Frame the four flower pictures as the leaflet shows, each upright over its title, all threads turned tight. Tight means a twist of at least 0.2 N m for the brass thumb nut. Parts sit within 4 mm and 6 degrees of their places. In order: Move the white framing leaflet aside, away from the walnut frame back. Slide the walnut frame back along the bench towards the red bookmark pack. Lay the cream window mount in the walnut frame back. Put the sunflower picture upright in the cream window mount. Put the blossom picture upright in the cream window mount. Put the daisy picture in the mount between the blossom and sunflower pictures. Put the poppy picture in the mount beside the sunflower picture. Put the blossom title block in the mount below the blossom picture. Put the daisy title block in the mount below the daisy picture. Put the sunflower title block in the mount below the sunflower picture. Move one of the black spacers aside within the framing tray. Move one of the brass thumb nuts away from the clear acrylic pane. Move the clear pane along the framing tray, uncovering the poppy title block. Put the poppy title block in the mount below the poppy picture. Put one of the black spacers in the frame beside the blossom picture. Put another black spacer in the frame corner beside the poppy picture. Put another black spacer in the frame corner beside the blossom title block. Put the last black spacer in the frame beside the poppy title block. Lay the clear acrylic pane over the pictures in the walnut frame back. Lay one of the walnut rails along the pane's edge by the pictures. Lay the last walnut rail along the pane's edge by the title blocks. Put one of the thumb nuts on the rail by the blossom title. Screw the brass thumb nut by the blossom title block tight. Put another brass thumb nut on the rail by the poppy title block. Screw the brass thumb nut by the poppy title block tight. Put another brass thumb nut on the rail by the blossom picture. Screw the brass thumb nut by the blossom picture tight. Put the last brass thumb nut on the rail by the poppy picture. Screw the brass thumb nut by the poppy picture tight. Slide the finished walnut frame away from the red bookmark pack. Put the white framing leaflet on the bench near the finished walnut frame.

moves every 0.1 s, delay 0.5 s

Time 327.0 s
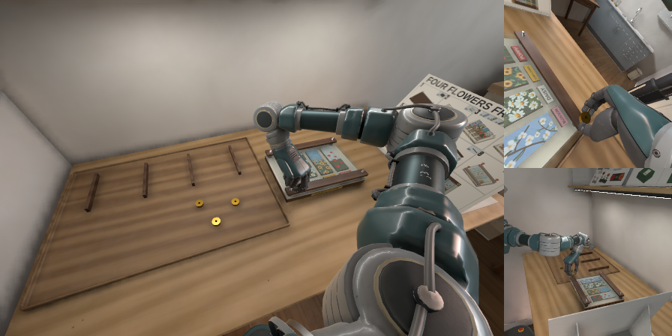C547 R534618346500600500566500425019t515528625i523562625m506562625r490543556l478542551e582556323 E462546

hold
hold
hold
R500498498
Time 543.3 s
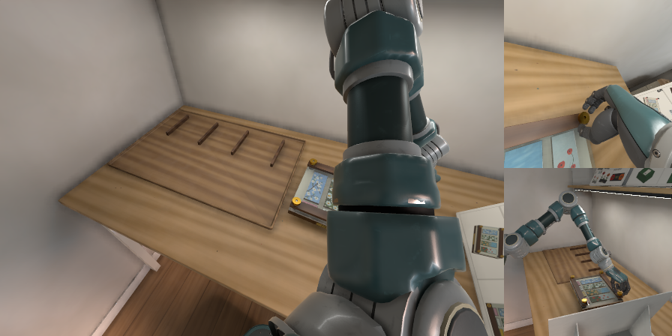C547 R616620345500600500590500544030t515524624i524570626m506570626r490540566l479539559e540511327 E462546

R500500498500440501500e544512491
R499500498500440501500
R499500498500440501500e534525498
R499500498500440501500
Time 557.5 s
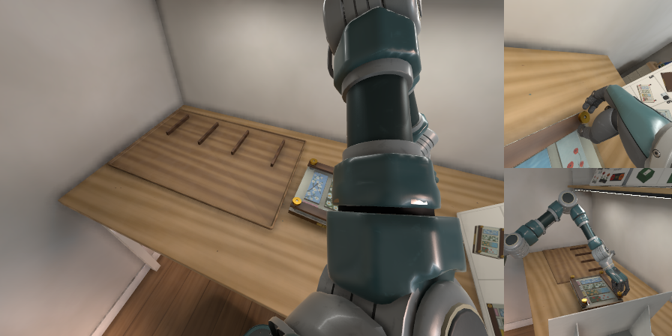C547 R616620345499600499596501526031t515524625i524570625m507570625r490540566l479539559e540510326 E462546

R501502497501477500500
Rt500506500i500495500m500495500
R498499500t500501500i500495500m500495500
Rt500502499i499499500m500499500
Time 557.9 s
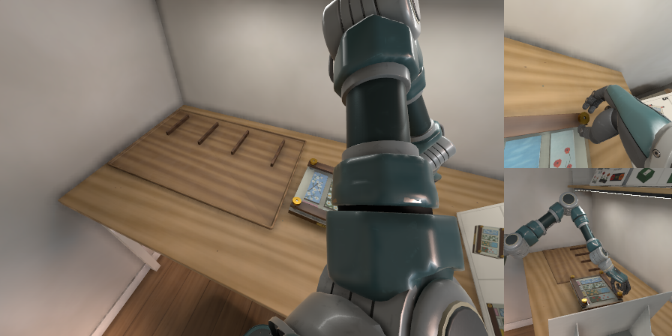C547 R616620345500600499582500558031t515524625i524570625m507570625r490540566l479539560e541512327 E462546

Rt501508498i499498499m499498499r500500499l500500499
Rt502514496i499496498m499495497r500500497l501500497
Rt502516495i499495498m500494497
R500499499500510500500t502514496r500500497l501501497
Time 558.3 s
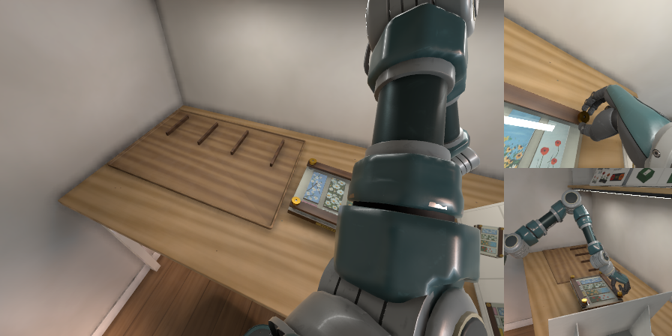C547 R616621345500600500562500579021t515528625i524565625m507564625r490540566l479539560e552509323 E462546

R501499499500531500500t501509498i500497500m500495499r500500497
R501499499500548499500t501511497i500496499m499495498r500500497l500500498
R500499499500554499500t501513496m499494498r500500497l500500498
R499500499500555500500t501515496i499495499r500500497l500500498e488503504
R500500499500555500500l500501498e510500498
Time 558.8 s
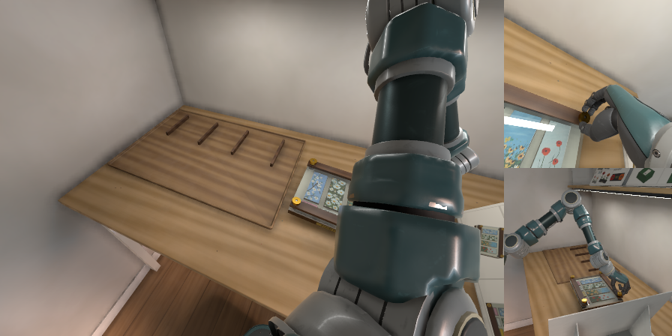C547 R616621345500600500562500579018t515530624i524563625m506564625r490540564l479539557e552509323 E462546

R501500499500554499500t502513496m500492497r500501498l500501498e532499493
R501500499500554500500t503514496e549503490
R501500499500545500500t502508498i499497499m500496498e548507490
R500500498499524500500t500501500i500500499m500499500r500499501l500499501
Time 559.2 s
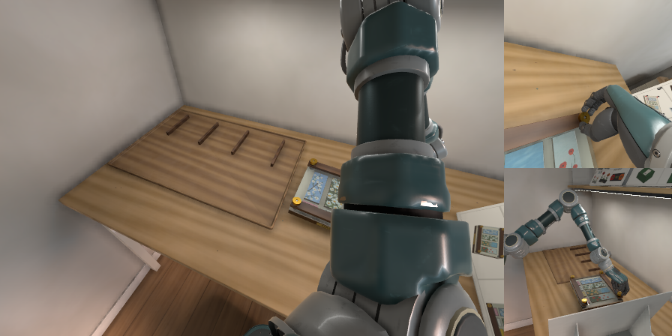C547 R616621345500600500595500531018t514530624i524563625m506563625r490540560l479540554e543509325 E462546

R500500498t500499500i500501500m500501500
Rt500499500i500502500m500502500
Rt501499500i500503501m500503500
Rt500498500i500503500m500503500
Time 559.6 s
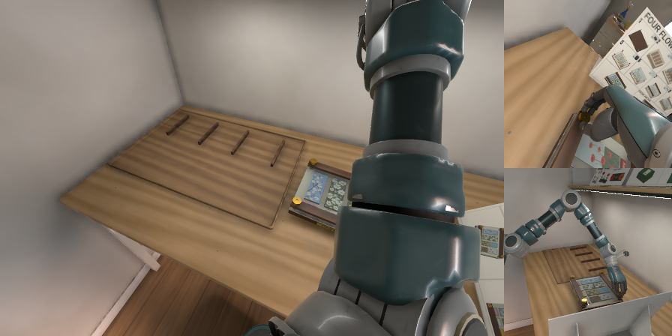C547 R616621345500600501588500453018t514530624i524563625m506564625r490541558l478541552e553508322 E462546

Rt501495500i500505500m500503500r500500502l501500502
Rt501496500r500500503l500500502
Rt501498500m500502500r500499503l500500504
Rr500500502
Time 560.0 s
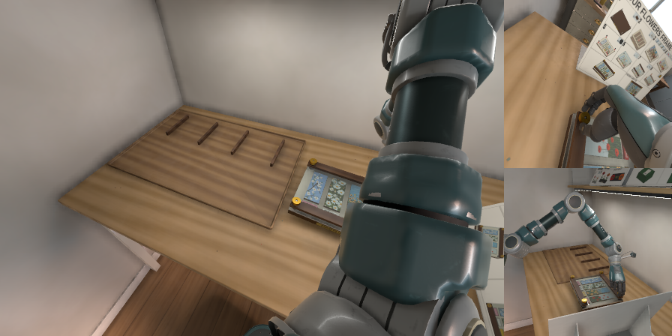C547 R616621345500600500576500436021t513528624i524564625m506565625r491540559l478540553e559509321 E462546

Rr500500502l500500503
Rr500500502
Rr500500502l500500502
hold
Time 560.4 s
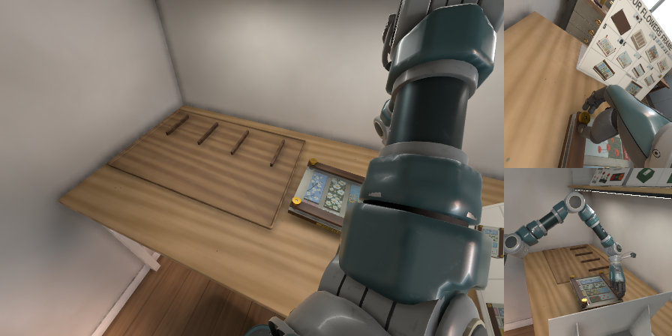C547 R616621345500600500577500436028t514525624i524568625m506568625r491540560l479540554e559510321 E462546

Rr499501502l501499501
R500498498500490500500e506496495
R500497498501468500500
R500496498501454500500
R498496498500456500500
R499498499500463500500
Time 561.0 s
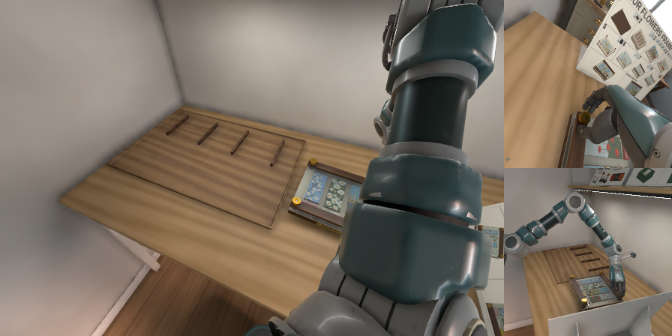C547 R616621345500600500577500436031t514524624i524570625m506570625r491539564l478540559e559510321 E462546

R500499499500467500500
R498500498500474501500e462523523
R498499498500483500500e483514512
R501498499501487499500
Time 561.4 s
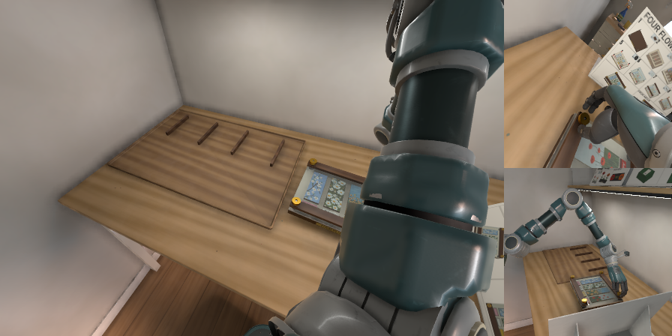C547 R616620345500600500595500470031t514524624i524570625m506570625r490540566l479539560e555505319 E462546

R501499498501488500500e503503501
R500499498501489500500
R499499499500489500500e507501500
R499499499500488500500e510499499
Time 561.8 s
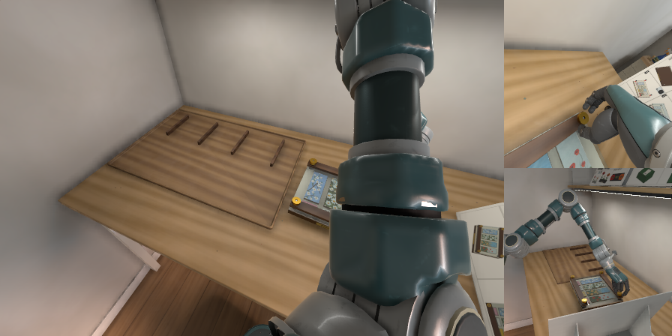C547 R616620345499600499598501518031t514524624i524570625m506570625r490540566l479539560e540509326 E462546

R500500498500489500500e512499498
R500500498500489500500
R499500499501488500500e513498497
R499500499500476500500e527493491
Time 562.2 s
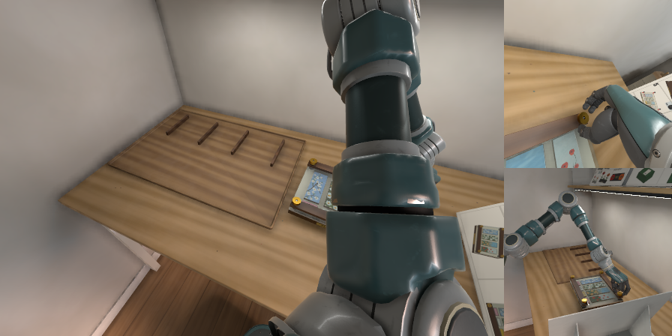C547 R616620345500600500593500536031t514524624i524570625m506570625r490540566l479539560e539511327 E462546

R501500499500458500500
R501500498500445501500
R500500498500441501500
R499500499500441501500e539518495
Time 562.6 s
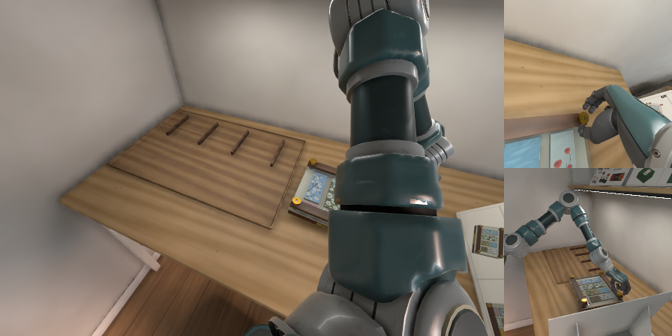C547 R616620345500600500587500549031t514524624i524570625m506570625r490540566l479539560e542511326 E462546

R499500498500441501500
R499500498500440501500e531527499
R500500498500440501500
R500500498500441501500e524529500
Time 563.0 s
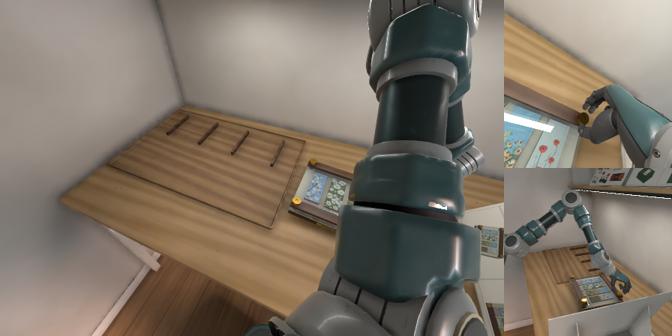C547 R616620345500600500546500589031t514524624i524570625m506570625r490540566l479539560e556510322 E462546

R500500499500441500500
R500500499500441500500e516528501
R500499499499441500500
R500499499499442500500
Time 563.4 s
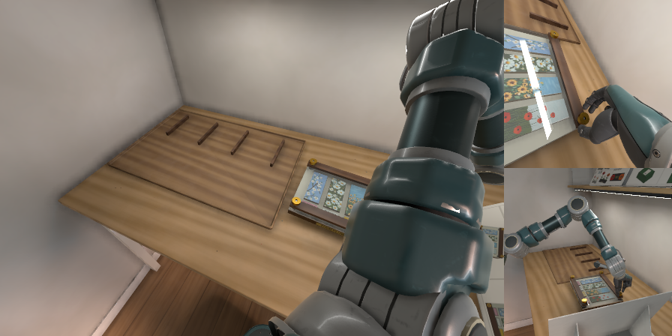C547 R616620345500600500461500592031t514524624i524570625m506570625r490540566l479539560e569517321 E462546

R500499500500443500500
R500501499500444500500
R500502499499444500500e497504504
R499502499499455500500t501505500i500496500m500495500
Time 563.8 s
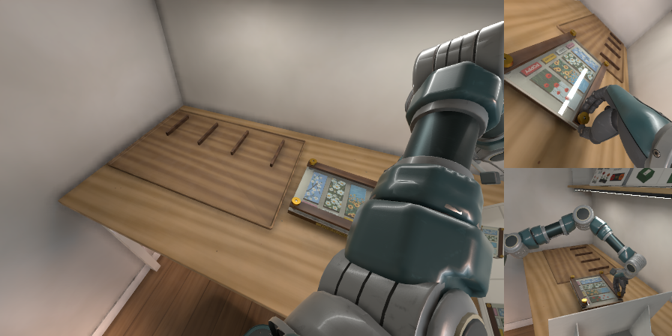C547 R616621345500600501404500528031t514524624i524570625m506570625r490540566l479539560e577527321 E462546

R499501500500476500500e500500500
Rt500505500i500496500m500495500
Rt500504500i500496500m500495500
Rt500504500i500496500m500498500
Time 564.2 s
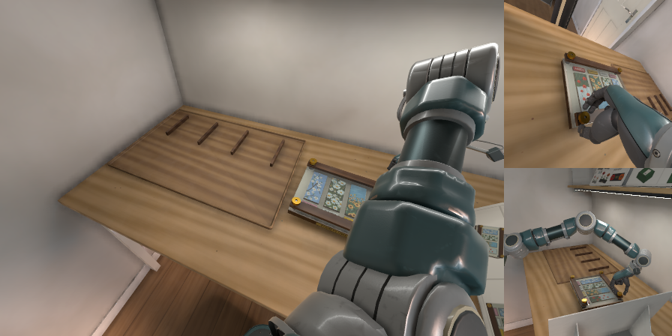C547 R616621345500600501416501446031t514524624i524570625m506570625r490540566l479539560e576532323 E462546

Rt500499500i500496500m500501500
Rt500506499i499498500m500497499
Rt502520493i498492497m500490496r500500498l500501498
Rt503527490i498488496m500486495r500500497l501500497
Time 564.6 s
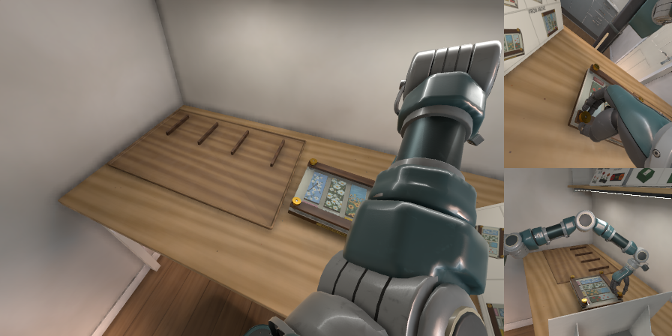C547 R616622345500600500445500416023t515528624i524566625m506566625r490540566l479539560e575531323 E462546

Rm500487494l501500497
Ri498488496m499486495r500500497l501500497
Ri498488496r500500497
Rt501525491l500500498
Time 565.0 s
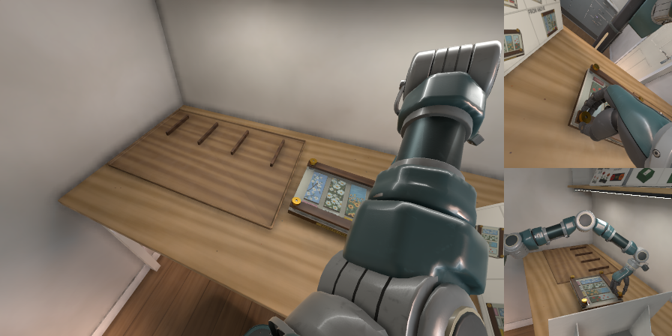C547 R616621345500600500445500417019t515530625i524563626m506564625r490540566l479539559e575531323 E462546

Rm500487494r500501497l500500498
hold
Rr500501497l500501498
hold
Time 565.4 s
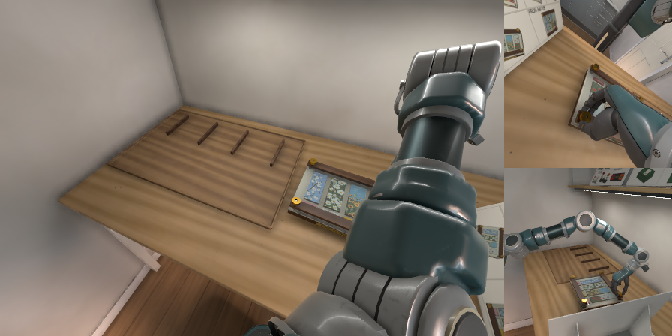C547 R616622345500600500445500417016t516532624i524562625m506564625r490540562l479539556e575531323 E462546

R498499499
Rr500501499l500501499
Rt502527489m499486494
Rt502530487i498486495m499485493r500501499l500501499
Rt502533485i498484494m499483492r500501499
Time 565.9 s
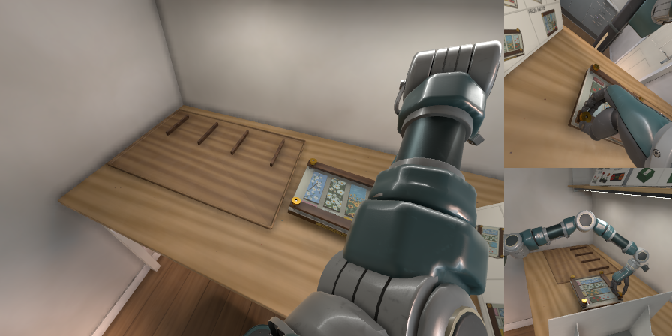C547 R616622345500600500445500417016t516531624i524562625m506563625r490541559l479539553e575531323 E462546

Rt503534484m499482492
R498499498500507500500
R498499498500524500500
R498499498501538500500
R498499498501545500500
R498499498500547500500e513501491
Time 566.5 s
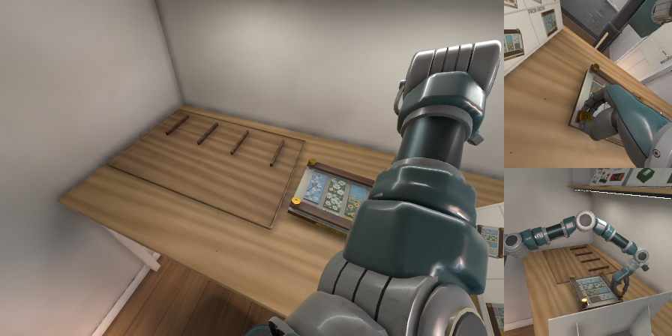C547 R616622345500600500445500417016t516532624i524562625m506563625r490542556l478542551e575531323 E462546

R498499498500547500500i495484493m501485492
R497499498500546500500
R497499499501546500500e500489495
R497499499501547500500
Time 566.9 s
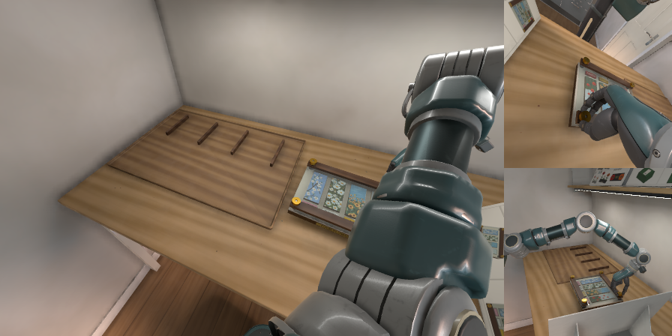C547 R616622345501600500422500437014t515533624i526562625m504561625r490542556l478542551e579531320 E462546

R497499500501548500500
R498499501500541500500
R499498501500523500500t511534484m501483492
hold
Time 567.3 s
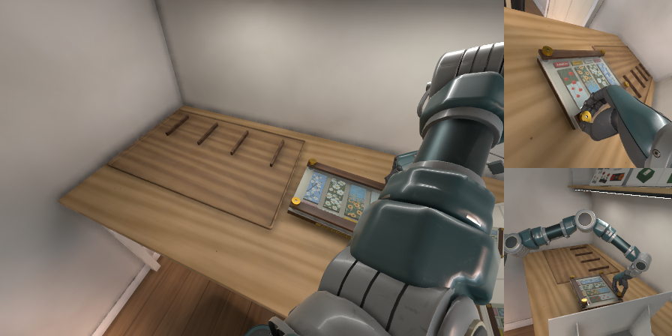C547 R616622345500600499400500500014t513532624i524561625m504561625r490542556l478542551e582528317 E462546

hold
R499498502501512499500t514534485e496498502
R499498502501524499500
R499498501500529499500t515534484
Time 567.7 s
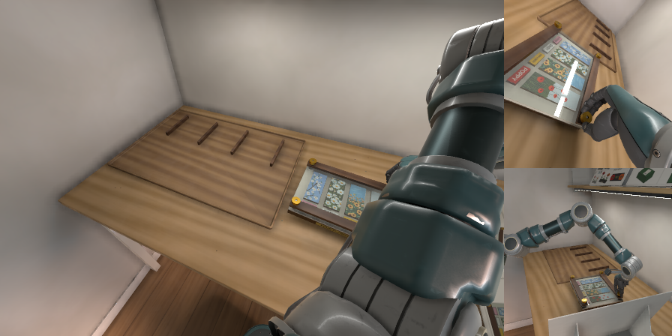C547 R616622345500600500421500561013t508533623i524560624m504563625r490542556l478542551e579520316 E462546

R499499501500528500500
R500499501500518500500
R500498500t517535484
hold
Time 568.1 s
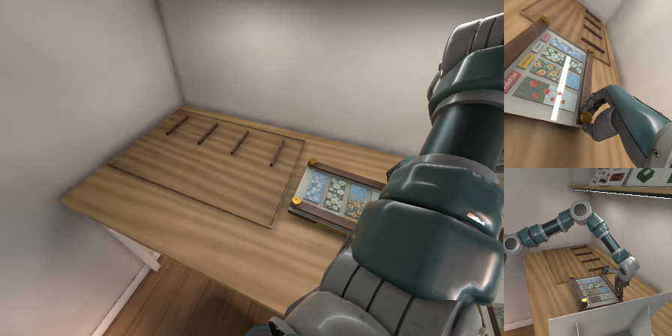C547 R616622344500600500429500570013t508533623i524560624m504563625r490542556l478542551e578519316 E462546

hold
R500499501500509499500t518535483m501481491
R500499501500517499500e494496502
R500498500501520500500
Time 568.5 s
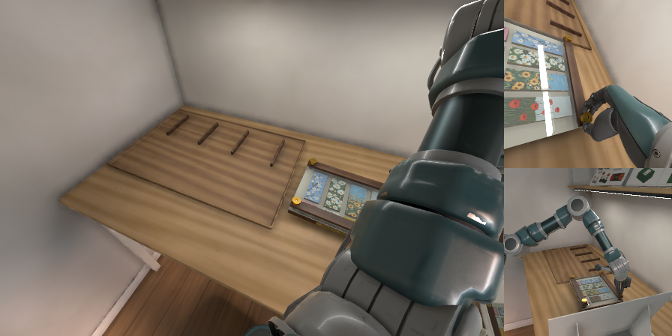C547 R616622345500600500457500590013t508533623i524559624m505563625r490542556l478542551e576514315 E462546

R500498500500519500500t519535483i496485494
R500499499500513500500
R498499498500504500500t514527489i498487495m497486494
R498499498500492500500t505510498i500495499m498495499
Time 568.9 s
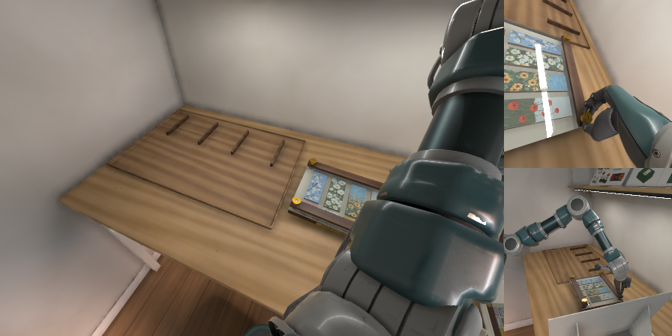C547 R616622345500600500461500592014t509532623i524559624m506563625r490542556l478542551e575513315 E462546

R498499498500484500500t499500500i501500500m500501500
R498499498500487500500t500499500i500501500m501502500
Rt500499499i500501499m501502499
Rt500498500i500502500m500502500
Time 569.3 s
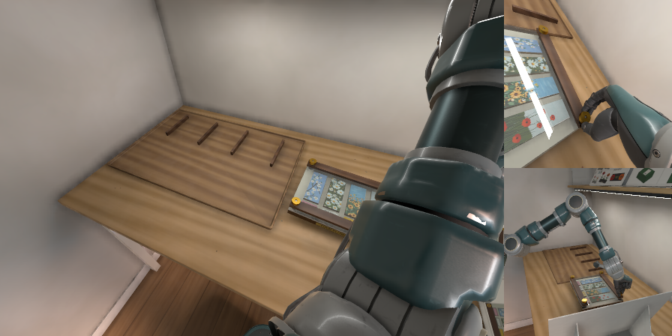C547 R616622345500600500484500599015t510532624i523562625m509563625r490542556l478542551e572511314 E462546

Rt501494500i500506500m500505500r500499501l500499501
Rt504493500i499507500m499507500r500497503
Rt505496500i499504500m498504500r500498506l501498505
Rm498500500l501499504
